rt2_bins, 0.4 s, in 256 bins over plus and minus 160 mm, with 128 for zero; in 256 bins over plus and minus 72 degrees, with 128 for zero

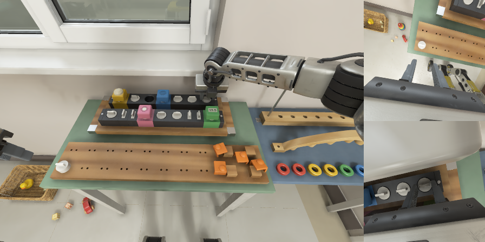R 593 -88 102, 34 0 -94, 1 -100 0, 35. L 269 393 206, 17 0 -99, 0 -100 0, 40. Base. Head 2 52. Camera 115 2 540, 62 2 -78, 3 -100 0

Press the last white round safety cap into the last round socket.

0 126 126 144 128 128 128 175 132 130 115 128 125 128 163 128 128 128 128 128
